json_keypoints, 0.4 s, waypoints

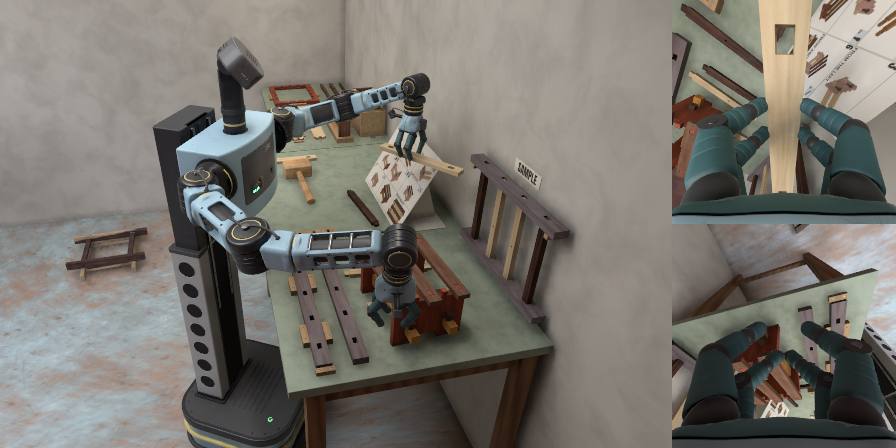R 583 -322 235, -6 21 -98, -96 -29 0, 35, tips 18 -25 131, 19 25 131, -19 8 131, -19 -8 131. L 471 372 311, -1 -1 -100, 38 92 -1, 29, tips 19 22 129, 19 -23 130, -19 -23 131, -19 22 130. Base. Camera 744 -1179 1010, -27 80 -53, 95 32 0
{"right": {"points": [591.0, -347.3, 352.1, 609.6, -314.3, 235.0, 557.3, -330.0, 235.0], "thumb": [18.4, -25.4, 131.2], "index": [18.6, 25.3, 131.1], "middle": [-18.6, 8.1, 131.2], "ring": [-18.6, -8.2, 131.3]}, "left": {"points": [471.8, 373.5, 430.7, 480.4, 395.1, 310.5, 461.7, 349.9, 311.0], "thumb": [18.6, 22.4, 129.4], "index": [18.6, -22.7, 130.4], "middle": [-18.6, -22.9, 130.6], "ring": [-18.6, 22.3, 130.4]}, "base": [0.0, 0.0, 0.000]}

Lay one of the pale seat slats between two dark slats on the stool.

{"right": {"points": [590.3, -348.0, 352.3, 608.7, -314.9, 235.2, 556.7, -330.6, 235.2], "index": [18.6, 25.7, 131.0], "middle": [-18.6, 8.7, 131.0], "ring": [-18.6, -7.7, 131.9]}, "left": {"points": [546.4, 203.4, 406.1, 557.1, 215.9, 286.0, 536.1, 189.2, 286.2], "thumb": [18.6, -3.2, 117.9], "index": [18.6, 18.2, 105.5], "middle": [-18.6, 18.0, 105.6], "ring": [-18.6, -18.7, 105.5]}}
